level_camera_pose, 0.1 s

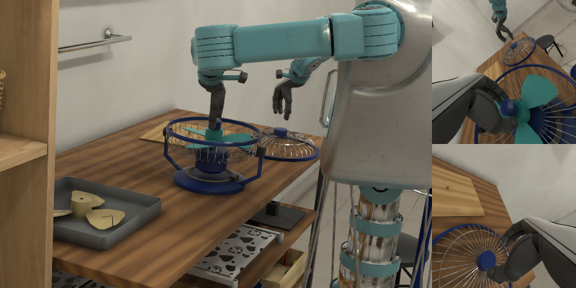R 255 522 2201, 0 100 0, -29 0 96, 60, tips 15 9 124, 21 84 125, 4 84 125. L 37 472 1822, -1 100 -1, -12 -1 -99, 40, tips 15 -19 124, 21 -75 126, 4 -75 125. Base. Camera 642, 2 28 96, 100 -9 0
R564631800500600500471500596060t500500500i500500500m500500500 L509618706499600499488499401040t500500500i500500500m500500500 B500500500

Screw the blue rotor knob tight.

Rt500499500 L510618706499600499525499403041
